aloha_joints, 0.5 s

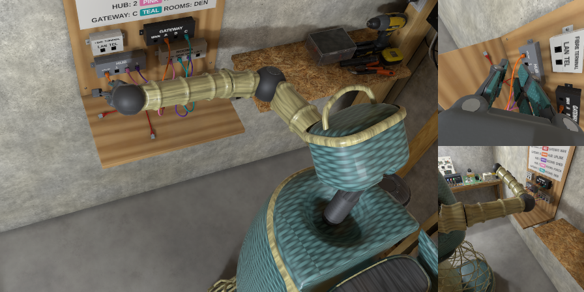R joints 80 2 104 97 32 104 30, 771 248 1110, 73 -5 -68, 50 -63 59, 23. Torso joints 693. Base. Camera -175 522 2260, 45 -35 -82, -46 -88 12
[1.391, 0.042, 1.808, 1.694, 0.564, 1.817, 0.527, 0.20, 0.693, 0.000, 0.000, 0.000]

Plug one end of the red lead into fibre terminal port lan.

[1.438, -0.138, 1.731, 1.221, 0.933, 1.783, -0.139, 0.20, 0.693, 0.000, 0.000, 0.000]
